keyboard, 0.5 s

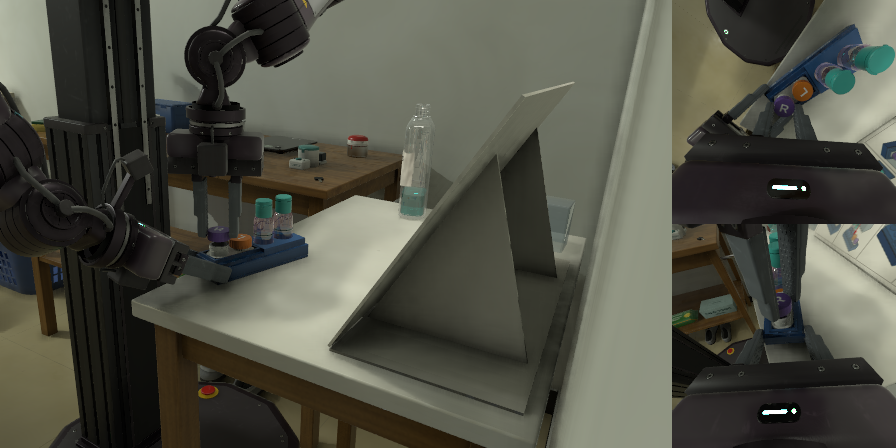R -155 271 628, 61 47 64, 72 0 -69, 57. L -140 222 642, 0 100 0, 100 0 7, 28. Base. Camera 289, 2 31 95, 100 -5 0

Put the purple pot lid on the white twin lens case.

R> x10 L> f2 x28
